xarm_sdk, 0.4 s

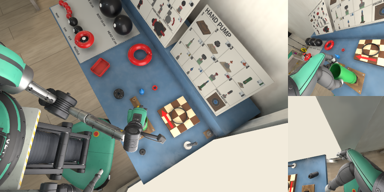R 322 -114 941, 52 55 -65, 21 -82 -53, 96, tips 15 -12 123, 21 106 124, 4 106 125, -13 107 122, -28 104 102. L 448 162 926, 1 0 -100, -4 -100 0, 47, tips 15 -15 125, 24 -77 125, 7 -77 125, -10 -40 66, -21 -39 60. Camera 474 12 1759, -3 30 -95, 100 10 0
right.set_servo_cartesian([321.6, -114.5, 940.9, -141.2, -33.1, -9.2])
right.set_gripper_position(850)
right.move_thumb(15.0, -12.0, 123.1)
right.move_index(21.1, 105.7, 124.2)
right.move_middle(4.0, 106.3, 125.3)
right.move_ring(-12.5, 106.7, 121.6)
right.move_little(-28.1, 104.4, 102.2)
left.set_servo_cartesian([447.8, 162.4, 925.9, 180.0, -0.5, -2.3])
left.set_gripper_position(417)
left.move_thumb(15.3, -14.8, 124.6)
left.move_index(23.8, -77.0, 125.3)
left.move_middle(6.6, -77.0, 125.2)
left.move_ring(-10.0, -39.9, 65.7)
left.move_little(-21.5, -39.0, 59.6)

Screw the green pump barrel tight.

right.set_servo_cartesian([321.6, -114.5, 940.8, -141.2, -33.1, -9.2])
right.move_thumb(14.9, -12.0, 123.1)
left.set_servo_cartesian([448.1, 162.7, 924.4, 180.2, 0.0, -35.5])
left.set_gripper_position(263)
left.move_thumb(17.3, -46.8, 116.6)
left.move_index(21.8, -59.8, 122.1)
left.move_middle(5.8, -60.5, 120.9)
left.move_ring(-9.9, -39.8, 60.4)
left.move_little(-20.0, -39.0, 54.3)
